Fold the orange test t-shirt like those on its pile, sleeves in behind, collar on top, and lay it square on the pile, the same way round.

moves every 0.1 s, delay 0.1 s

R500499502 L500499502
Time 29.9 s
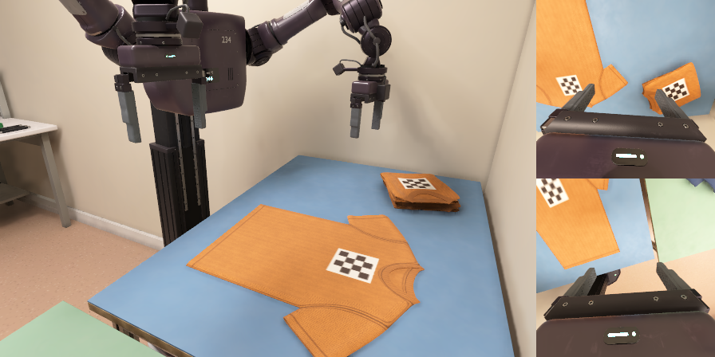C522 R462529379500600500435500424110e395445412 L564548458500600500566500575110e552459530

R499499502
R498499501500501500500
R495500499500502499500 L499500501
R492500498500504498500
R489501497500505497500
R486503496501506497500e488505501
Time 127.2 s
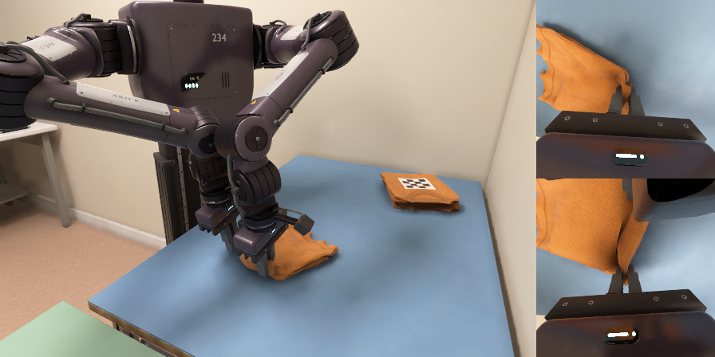C522 R482602408516598514444521420008e414507359 L501602386507598520444521420011e531493424

R501493502499499501500 L501493501499499501500
R502490502 L501490502
R503486503498499501500 L503486503498499501500
R502483504498499501500e509489500 L503483503498499501500
R503480504498499501500e509484499 L503480503498499501500
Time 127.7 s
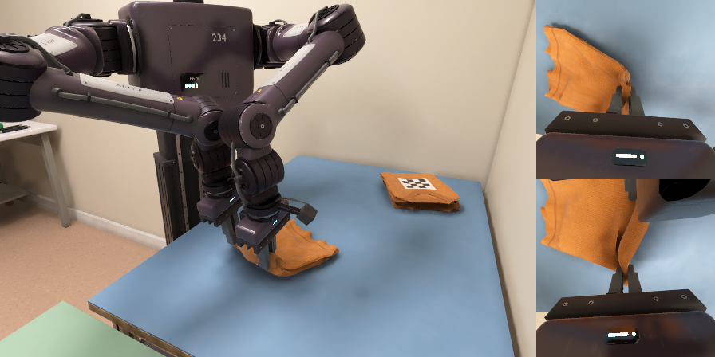C522 R482597409515598513445519418007e416505359 L501597387506598518445518419011e534490425

R504478503498498501500e509486500 L504478503498498501500
R504477502498498502500e509487500 L505477503498498501500
R504477502498499502500e510485500 L505476502498499501500
R505476502498499502500 L505476502498499502500
R505476501498499502500 L505476502498499502500
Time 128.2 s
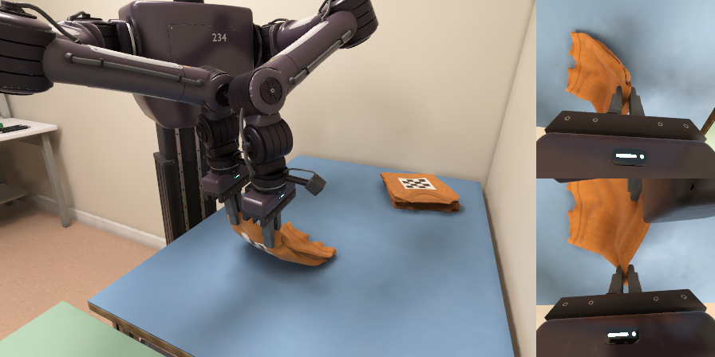C522 R484585409512599509447514416007e421496359 L503585387503599514446514417011e541483430

R505476501498499501500 L506476501498498501500
R506477501497498501500e510478503 L506477501498498501500e507484509
R506477501e512470506 L506477500497499502500e505479510
R507477500498499502500e510468507 L507477500497499501500
R507477499498499502500e508470508 L508477500498499501500
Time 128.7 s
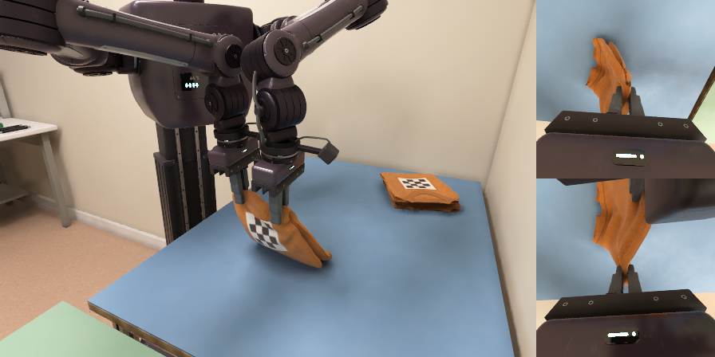C522 R488572409510599505449510415007e427485360 L507572387500600510448508415011e546474436

R507477499498499501500e505477507 L508477499498499501500
R507477498498499501500e503483505 L507477497498499501500
R506477497498500501500e503479508 L507477497498499501500
R506477496e501475509 L507477496e499484509
R506478496499500501500e501480508 L507478496499500501500e495480508
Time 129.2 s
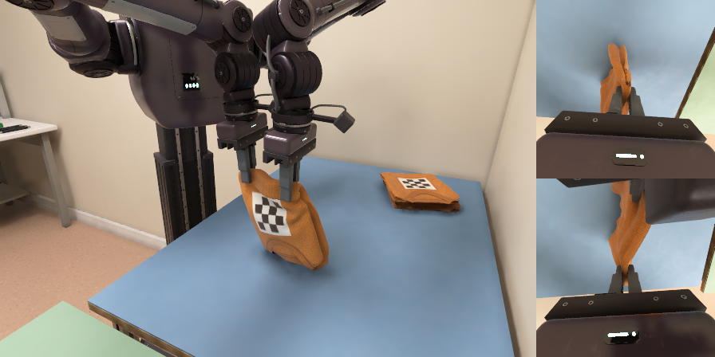C522 R492559407507600502449505414007e429471365 L511559386498600507449504414011e550467441

R506478495499500501500e501485507 L507478495498500501500e496484507
R507478494498500501500e500482509 L507478494
R507479493e499478511 L508479494499500501500
R507479493e499482510 L508479493498500501500
R506480493499500501500 L507480493
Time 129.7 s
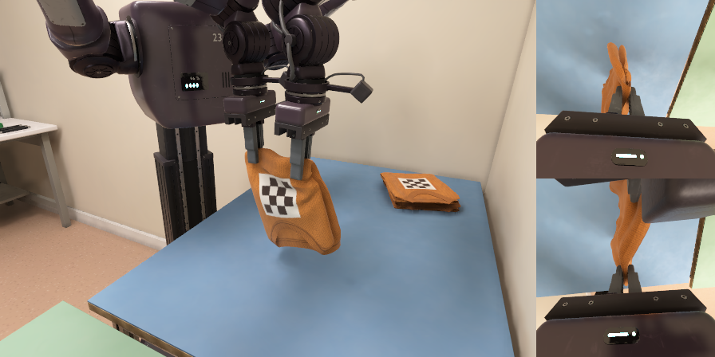C522 R496548403506600499449502414007e429460370 L515548383496600504449502414011e548459446

R506482493 L506482493e492490501
R505485493499500500500e499488508 L505485494499500500500e489487501
R504488494499500500500e498485511 L505487494e491490501
R503489496e499489508 L504489496
R502491497 L503492497
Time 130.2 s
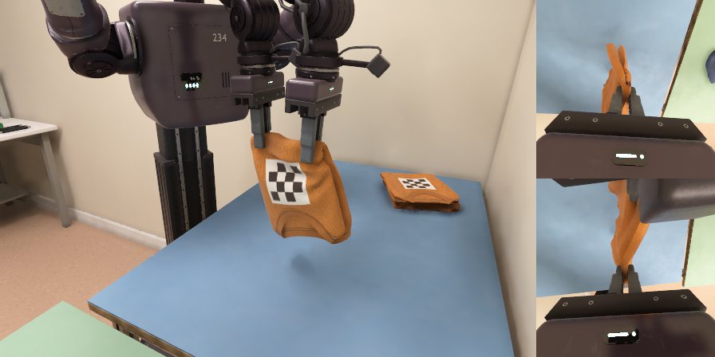C522 R499539399505600498449501414007e428452374 L519539378495600503449500414011e545453448

R501495498 L502495498
R501497498 L501497499
L500498500
hold
hold
hold
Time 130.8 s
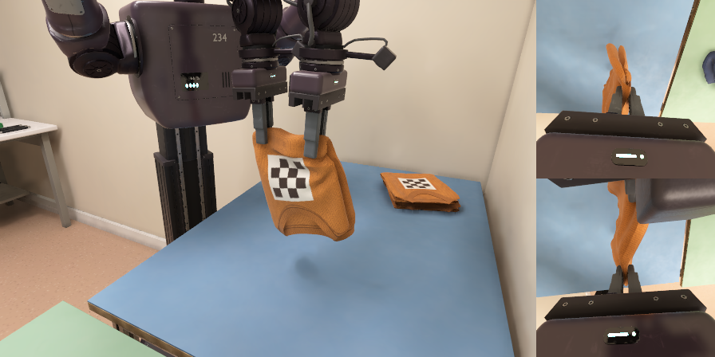C522 R500537398505600498449501414007e428451375 L520537377496600503449500414011e544452448

hold
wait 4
B500501502
B501504510
B502509521
B502515534
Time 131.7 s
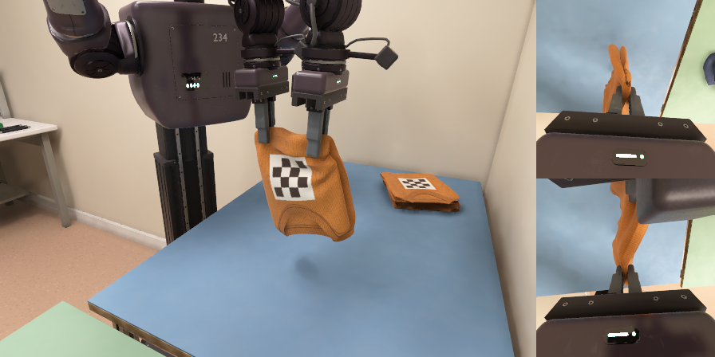C522 R502537399505600498451501413007e429451375 L522537379496600503451500413011e545452449

R503499503499500501500 B502521545
B503525554
R501499504 B503528562
B503530568
B503532573
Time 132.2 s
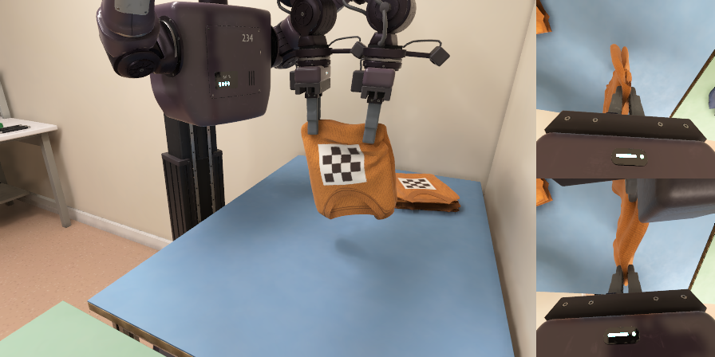C522 R528538418505600498469500405007e459451380 L552537402495600502469500405011e559452473

B504534576
B503534577
B503534576
B503533573
B503530567
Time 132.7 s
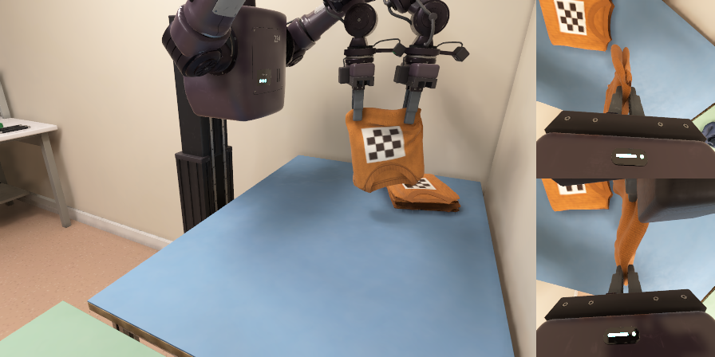C522 R558537453505600500497500400007e502451396 L585537445495600500497500400010e572452514

B503526560
B503523552
B502519543
B502514532
B501509521
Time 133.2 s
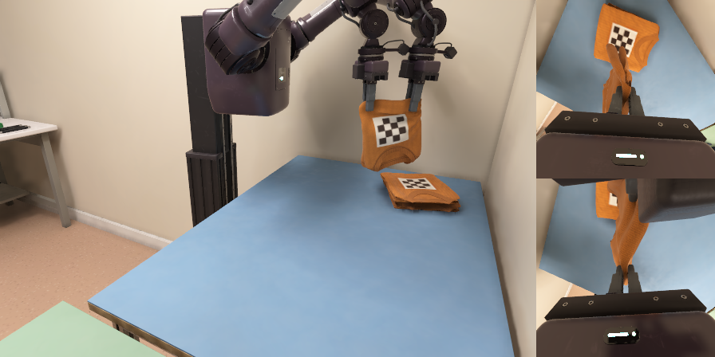C522 R572537483505600501518500402007e531451417 L601537480495600499517500402010e573452547

hold
hold
hold
hold
hold
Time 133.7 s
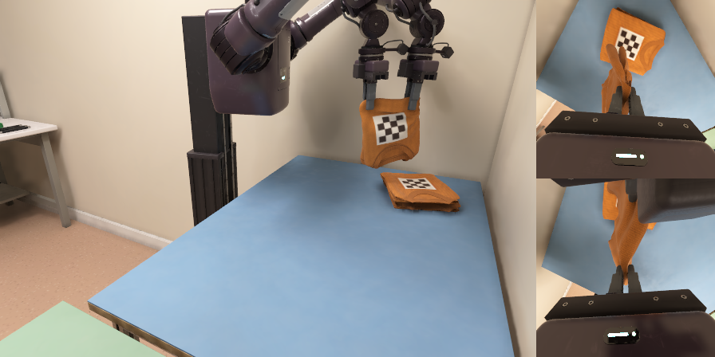C522 R573537486505600501520500402007e535451421 L601537484495600499520500402010e572452552

hold
hold
hold
hold
hold
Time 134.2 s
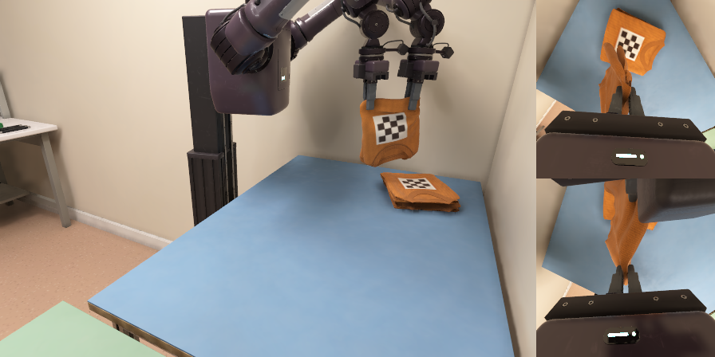C522 R573537486505600501520500402007e535451421 L602537484495600499520500402010e572452553

hold
hold
hold
hold
hold
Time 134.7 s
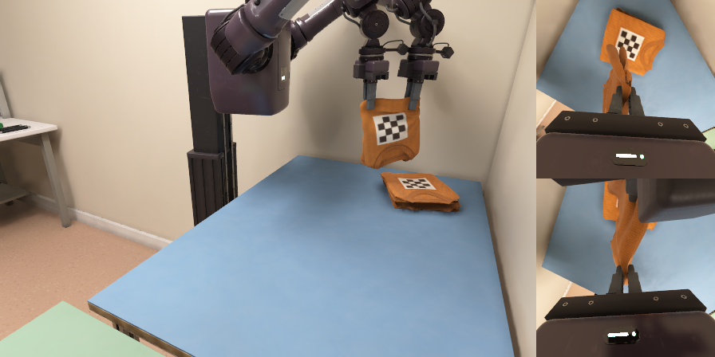C522 R573537486505600501520500402007e535451421 L602537484495600499520500402010e572452553

hold
hold
hold
hold
hold
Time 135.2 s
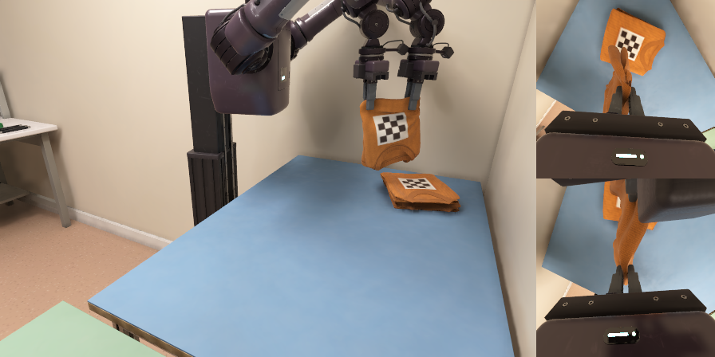C522 R573537486505600501520500402007e535451421 L602537484495600499520500402010e572452553

hold
hold
hold
hold
hold
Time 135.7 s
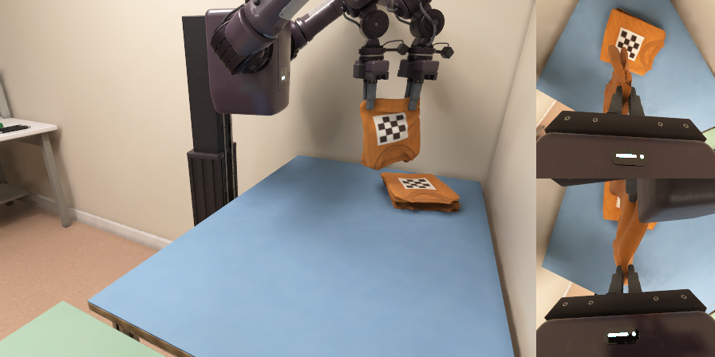C522 R573537486505600501520500402007e535451421 L602537484495600499520500402010e572452553

hold
hold
hold
hold
hold
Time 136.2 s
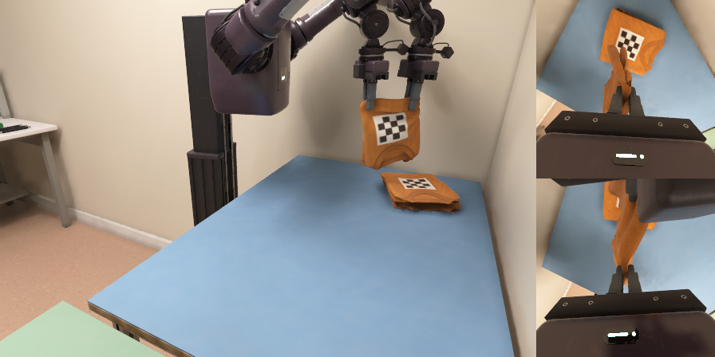C522 R573537486505600501520500402007e535451421 L602537484495600499520500402010e572452553

hold
hold
hold
hold
hold
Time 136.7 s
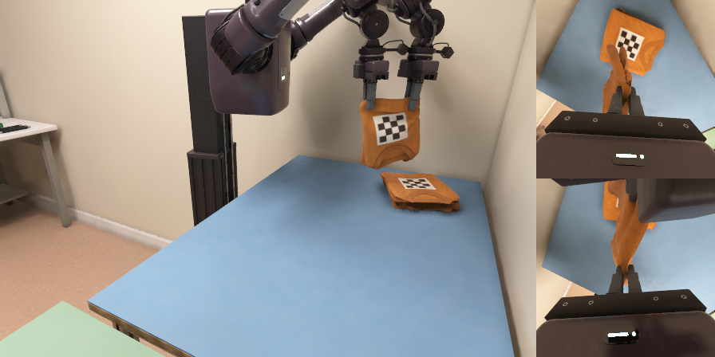C522 R573537486505600501520500402007e535451421 L602537484495600499520500402010e572452553

hold
hold
R500499499 L500500499
R501499498499500500500 L501500498499500500500
R503500495498501499500 L503500495498500499500
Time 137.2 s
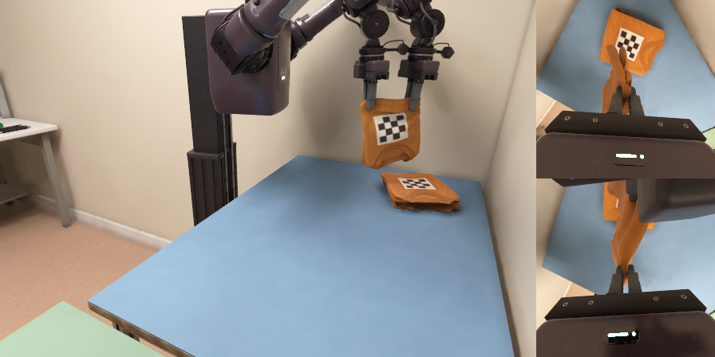C522 R573537486505600501520500402007e535451421 L602537484495600499520500402010e572452552

R505500493498501499500 L505500493497500499500
R507500490498501499500 L506501490496501499500
R508500487497501498500 L508502487495501499500
R510500485496501498500 L510503485493501498500
R512500484495502498500e497492507 L511503484493502498500
